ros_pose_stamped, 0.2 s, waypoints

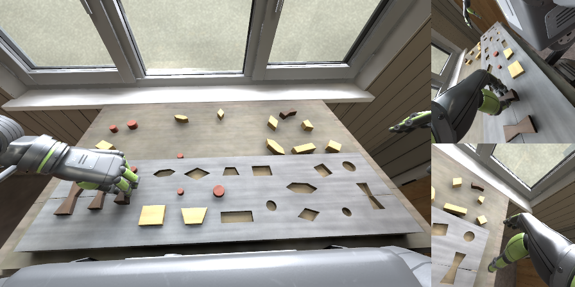R 278 -470 161, 1 0 -100, 99 -16 1, 96, tips 15 -12 123, 21 106 124, 4 106 125, -13 107 122, -28 104 102. L 235 214 80, 0 -5 -100, -5 100 -5, 9, tips 16 -32 124, 23 -55 126, 6 -57 125, -10 -43 56, -22 -42 51. Base. Head -2 51. Camera 94 -4 424, 63 -3 -78, -4 -100 0
right_pose: {position: {x: 0.2779, y: -0.4700, z: 0.1607}, orientation: {x: 0.762, y: 0.647, z: 0.005, w: 0.002}}
right_gripper: {position: 0.0960}
right_thumb: {thumb_x: 0.0149, thumb_y: -0.0120, thumb_z: 0.1231}
right_index: {index_x: 0.0211, index_y: 0.1057, index_z: 0.1242}
right_middle: {middle_x: 0.0039, middle_y: 0.1063, middle_z: 0.1253}
right_ring: {ring_x: -0.0125, ring_y: 0.1067, ring_z: 0.1216}
right_little: {little_x: -0.0281, little_y: 0.1044, little_z: 0.1022}
left_pose: {position: {x: 0.2348, y: 0.2141, z: 0.0799}, orientation: {x: -0.024, y: 0.999, z: -0.026, w: 0.000}}
left_gripper: {position: 0.0089}
left_thumb: {thumb_x: 0.0156, thumb_y: -0.0324, thumb_z: 0.1244}
left_index: {index_x: 0.0229, index_y: -0.0554, index_z: 0.1261}
left_middle: {middle_x: 0.0058, middle_y: -0.0573, middle_z: 0.1248}
left_ring: {ring_x: -0.0101, ring_y: -0.0432, ring_z: 0.0559}
left_little: {little_x: -0.0217, little_y: -0.0416, little_z: 0.0513}
base: {forward: 0.0000, left: 0.0000, turn_left: 0.000}
head: {pan: -0.041, tilt: 0.893}

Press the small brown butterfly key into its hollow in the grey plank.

right_pose: {position: {x: 0.2779, y: -0.4699, z: 0.1607}, orientation: {x: 0.762, y: 0.647, z: 0.005, w: 0.002}}
left_pose: {position: {x: 0.2352, y: 0.2157, z: 0.0807}, orientation: {x: -0.015, y: 1.000, z: -0.026, w: 0.005}}
left_gripper: {position: 0.0000}
left_thumb: {thumb_x: 0.0180, thumb_y: -0.0575, thumb_z: 0.1151}
left_index: {index_x: 0.0205, index_y: -0.0416, index_z: 0.1206}
left_middle: {middle_x: 0.0054, middle_y: -0.0462, middle_z: 0.1191}
left_ring: {ring_x: -0.0104, ring_y: -0.0427, ring_z: 0.0560}
left_little: {little_x: -0.0213, little_y: -0.0416, little_z: 0.0513}
